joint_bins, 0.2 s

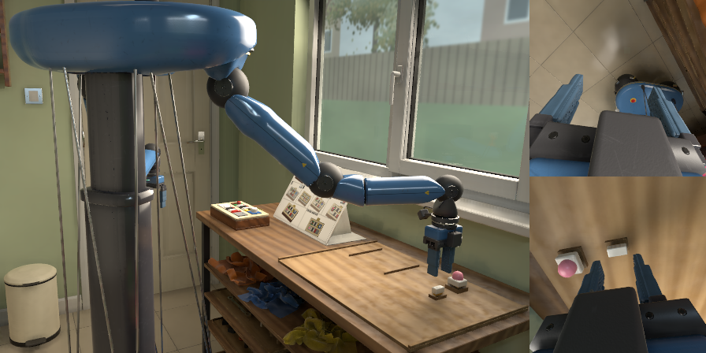R joints 78 43 53 0 -95 54, 205 -794 91, 0 0 -100, -75 66 0, 44. L joints 16 20 87 0 -108 -16, 535 350 77, 0 0 -100, 0 -100 0, 94. Torso joints 681. Base. Camera -1013 -724 548, 92 34 -18, 34 -94 2

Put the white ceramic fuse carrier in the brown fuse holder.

128 129 123 128 132 128 118 128 128 128 128 128 128 255 128 128 128 128
